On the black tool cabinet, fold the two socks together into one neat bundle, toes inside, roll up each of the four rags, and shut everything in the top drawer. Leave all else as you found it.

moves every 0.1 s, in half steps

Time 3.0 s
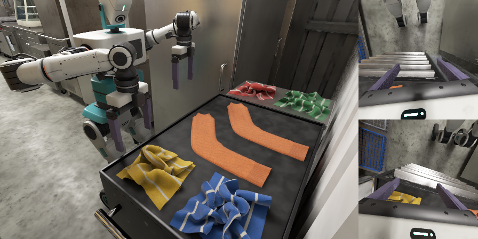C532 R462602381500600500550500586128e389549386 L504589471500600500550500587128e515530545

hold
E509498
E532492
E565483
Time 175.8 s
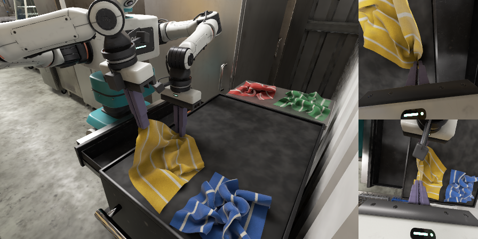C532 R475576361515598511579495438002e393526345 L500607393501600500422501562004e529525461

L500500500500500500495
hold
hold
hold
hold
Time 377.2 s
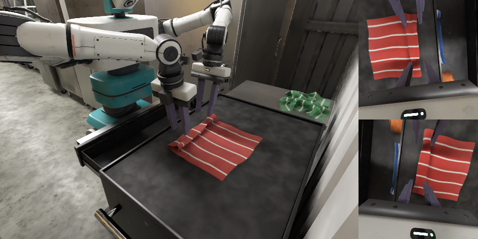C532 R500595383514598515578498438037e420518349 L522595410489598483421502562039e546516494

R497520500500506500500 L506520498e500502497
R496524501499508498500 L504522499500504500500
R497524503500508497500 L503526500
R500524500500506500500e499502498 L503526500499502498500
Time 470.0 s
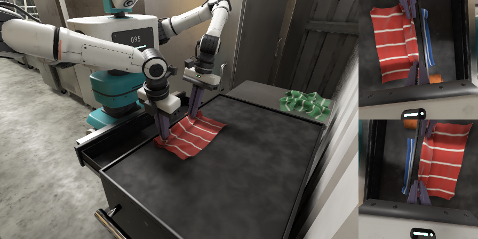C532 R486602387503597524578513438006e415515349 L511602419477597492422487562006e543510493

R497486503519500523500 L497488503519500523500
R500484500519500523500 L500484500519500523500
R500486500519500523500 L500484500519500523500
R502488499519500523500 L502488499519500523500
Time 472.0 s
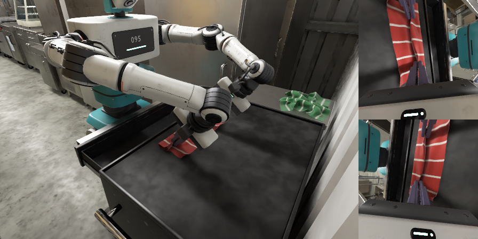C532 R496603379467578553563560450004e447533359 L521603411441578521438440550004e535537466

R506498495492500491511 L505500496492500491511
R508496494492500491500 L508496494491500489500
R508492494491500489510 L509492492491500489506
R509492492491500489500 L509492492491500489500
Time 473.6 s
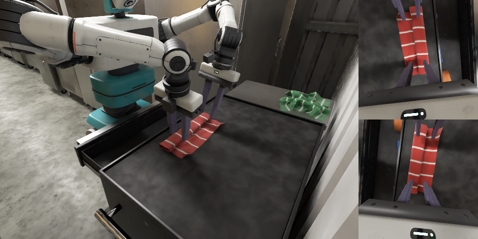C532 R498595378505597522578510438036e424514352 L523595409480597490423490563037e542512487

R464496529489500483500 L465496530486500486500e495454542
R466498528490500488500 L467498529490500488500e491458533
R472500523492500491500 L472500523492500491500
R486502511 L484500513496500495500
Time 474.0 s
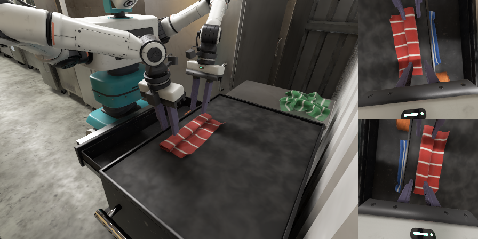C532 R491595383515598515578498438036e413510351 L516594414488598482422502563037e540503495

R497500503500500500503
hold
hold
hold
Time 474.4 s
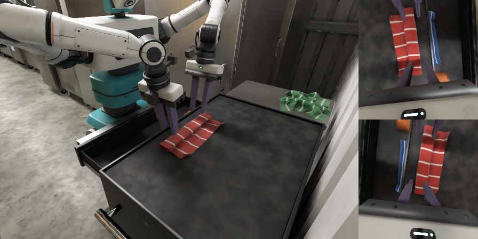C532 R491595383514598515578498438039e412510351 L516594415489598483422502563037e540503495

hold
hold
hold
R500506500 L500508500
R500512500 L500514500
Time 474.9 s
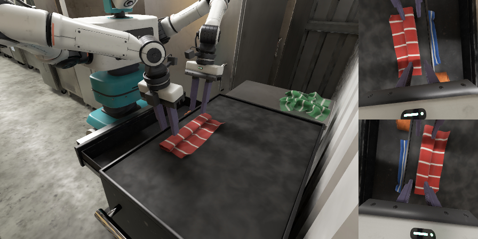C532 R491596383514598516578499438039e412510351 L516595415488598483422502563037e540503495

R500518500 L500520500
R500522500499500498500e506500501 L500524500
R498526501 L500528500499500498500
R500526500 L500528500
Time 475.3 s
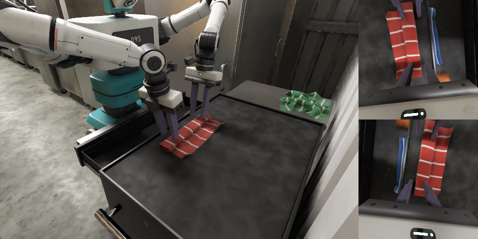C532 R491601383515598515578498438039e413511350 L516601415489598482422503563037e541505494

R500526500 L500526500
R499526498 L502526499
R500522500 L500522500
R500516500 L500516500
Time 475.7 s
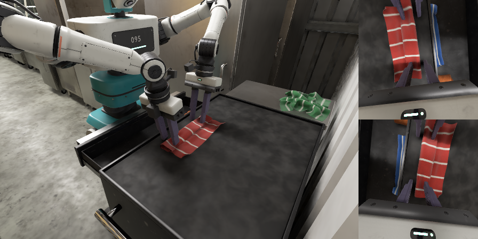C532 R492605383515598515578497438039e415513350 L517605414489598482422503563037e542507492

hold
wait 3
R497508500
R497506500 L500506503
hold
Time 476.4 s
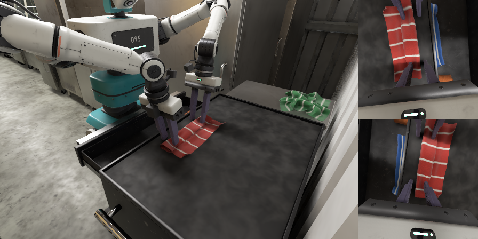C532 R491605383516598514578496438039e414513350 L517605414490598481422504563037e541507492

R499504498501500502492 L500506500501500502494
R502504496 L503504497
R503506495501500502485 L505504496501500502487
R505504493 L506506495
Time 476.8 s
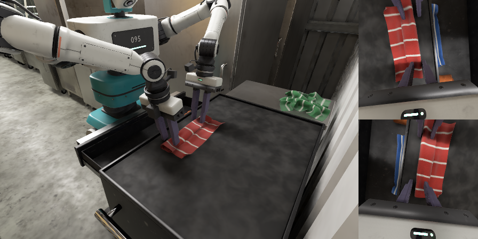C532 R492605382516598515578497438036e415514350 L517605414490598481422504563024e542507492

R505504493500500503478 L507506497503500500488
R506506495 L507504497
R505506493501500502493 L507504497501500502492
R505504493 L508506494
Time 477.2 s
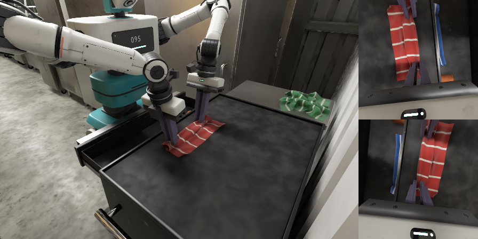C532 R493605381515598515579497438012e416514350 L519605413489598482422503563010e542508491

R505504493501500502494 L508506494500500500495
R507506492501500502494 L507504497500500500495
R505506493 L509506498
hold
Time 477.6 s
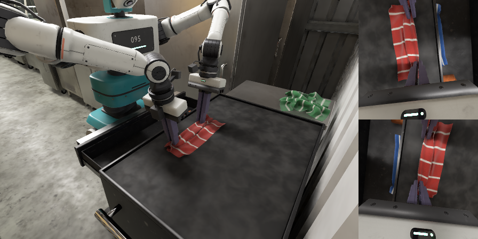C532 R495605381515598515579498438006e416514350 L520605412489598481422503563005e542509491

hold
R500506497498502501490 L501504502503500500490
hold
R499508496
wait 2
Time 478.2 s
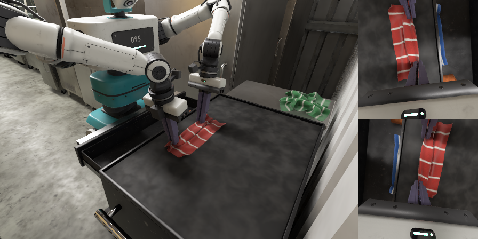C532 R495605381515598515578497438004e417514350 L520605412489598482422503563004e542509491

R493502501502500506500 L498496507504500505500
R487494506507500512500 L492488512509498511500
R482490509512500518500 L486484514514498514500
R482486512515500522500 L483480514518500519500
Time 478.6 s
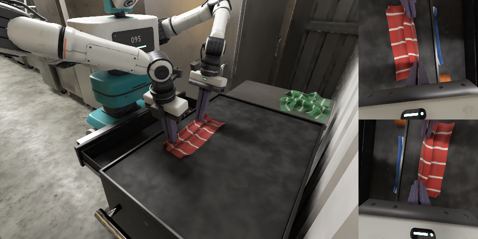C532 R493603382508598520578506438004e418515350 L518603414483598487422494562004e543510491

R483484511518500522500 L486482514518500522500
R486486508518500522500 L487486513518500522500
R488490510518500522500 L488490510518500522500
R488490510516500523500 L488490510519502523500
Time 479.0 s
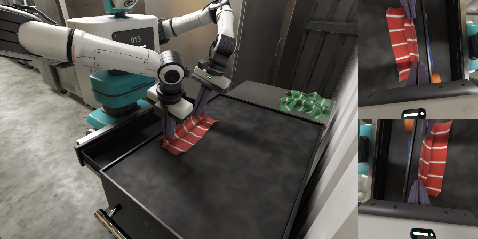C532 R489600384492594533575527440004e423517350 L515600416466594500424473560004e544515488

R486490511518500522500 L487492513519502523500
R485490510518500522500 L486492514518500522500
R483492511518500522500 L484492513519500521500
R483494514516500523500 L483494514519500521500
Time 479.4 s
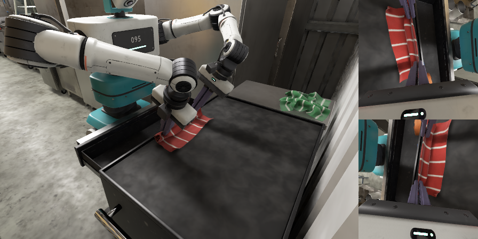C532 R486598387477586545569547445004e429521351 L511597419451586512431452555004e543522483

R481494515516500523500 L481496515518500522500
R480494516518500522500e526516507 L481494518516500520500
R482498512515500519500 L483496514514500517500
R486498508511500514500 L488498510511500514500
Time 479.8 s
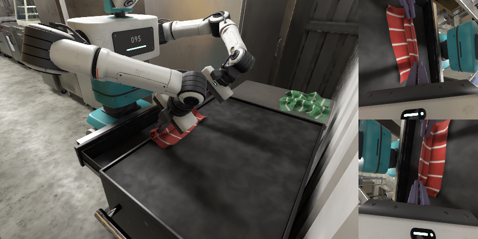C532 R482597390464575555560564452004e434525353 L507596422438575522439436548004e543527480

L494498505
R498500501
L500500503
hold
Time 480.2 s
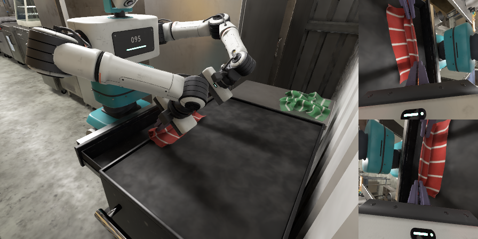C532 R481597391462573557558567454004e435526353 L506596423436573524442433546004e543529479

hold
hold
R497500500
R493500503503500503500 L495500504504500502500
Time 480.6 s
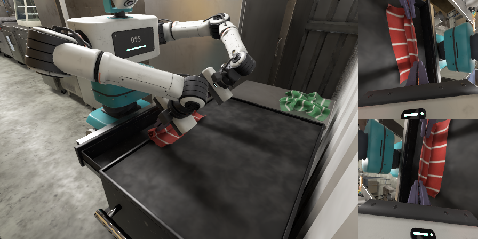C532 R481597391462573557558567454004e435526353 L506596423436573524442433546004e543529479

R488500507502500506500 L489500509507500505500
R485502510505500509500 L486502514506502508500
R481502515508500509500 L483502517506502508500e500504500
R481504515506500508500 L483506517506500508500e501504502
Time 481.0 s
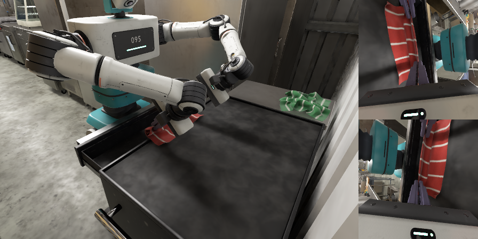C532 R478597394458568560554572457004e435528352 L503597426432568527445428543004e543530479

R482508512505498506500 L483508514505500506500
R485510510 L487510513504500505500
R491512508503500503500 L492510509
R495508504
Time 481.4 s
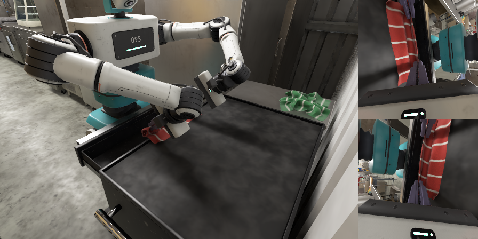C532 R475599396456565562553574459004e434529352 L500598428430565529448426542004e544531480

L500504500
hold
hold
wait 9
R499504498 L500504503
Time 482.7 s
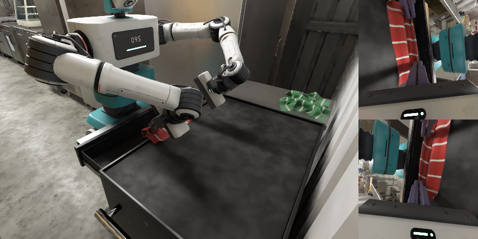C532 R475599396456565562552575459004e434530352 L500599427430566529447426542004e544532480

R497510500 L500510503
R498512501 L500512503
R498510501 L498512501
R497506500
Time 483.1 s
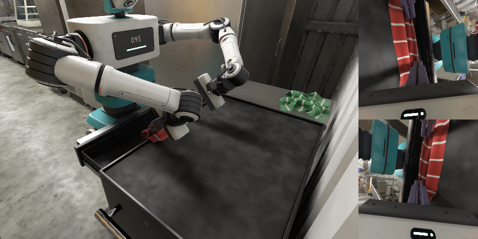C532 R475601396456565562552575459004e434531352 L500601428430566529447426542004e544533480

hold
L501500502
hold
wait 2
R505500496 L506500498
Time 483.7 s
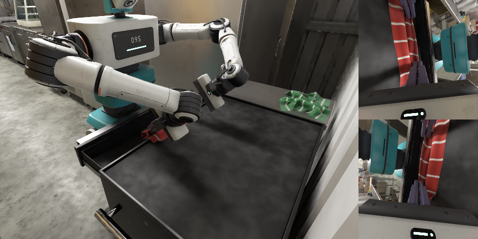C532 R474602396456565562552574459004e434531352 L500602428430566528447426542004e544533480

R509500492 L511498494
R514494489 L514492489
R516488485 L517488486
R521492481 L520492484
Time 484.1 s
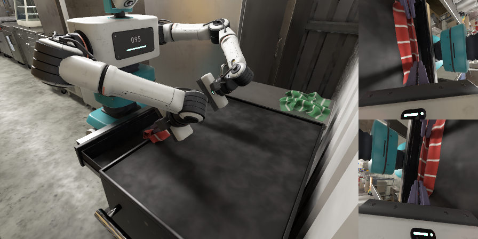C532 R478600393456565562552574459004e436531353 L503600425430565528447426542004e543533478

R522500480 L525500483
R523506481e524504514 L526506482
R522508480497500500500 L523508481
R522510480496500498500 L522510482499500496500
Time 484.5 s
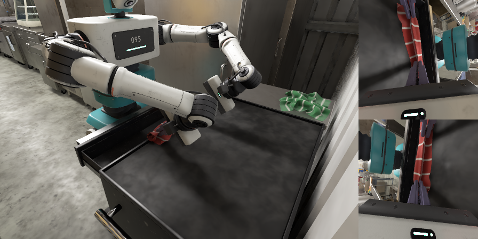C532 R483601389456566562552574458004e441532355 L508601421430566528447426542004e540536473

R521512481495498497500 L522512482496500495500
R522510482495498494500 L523510484496502495500
R523508481495500494500 L525506483495502494500
R522506480495500494500 L523506481494500492500
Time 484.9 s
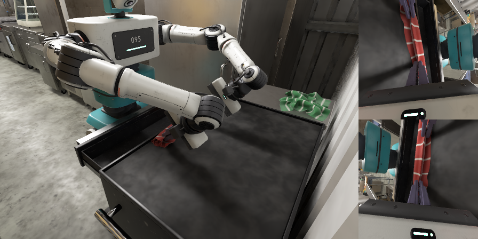C532 R488603385459569559555571456004e445534357 L513603417433569526445430544004e538538469

R522506480493500495500 L523504481497500493500
R520504484493500495500 L522502485498500494500
R516502487496500495500 L514502489496500495500
L508500494
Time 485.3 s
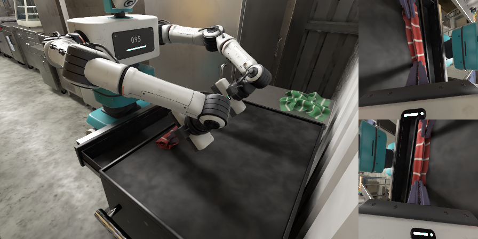C532 R492603382461572557558567454004e447535359 L517603414436573524442433546004e536538467

R500502497
hold
hold
R505502496496500498500 L506500498499500498500
R509502492495500497500 L512500493497500497500
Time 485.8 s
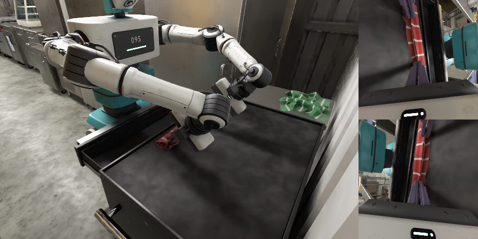C532 R492603382462573557558567453004e447535359 L518603414436573524441434547004e536538467

R513500487496498495500 L514500489498500494500
R516500485495498494510 L516500487497500493510
R514500486494500492504 L517500489494500492504
R512500490494500492513 L514498492494500492513
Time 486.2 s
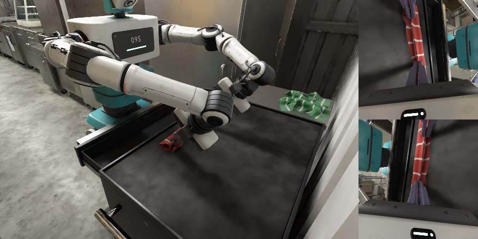C532 R495603380464576555561563452004e448534360 L520603411439576522439437548004e535537466

R509496492494500492500 L509494492494502492500
R511492494494500492509 L507492492494502492519
R509490492492500491500 L508490491494500492500
R511488491491500489519 L511488491492498491506
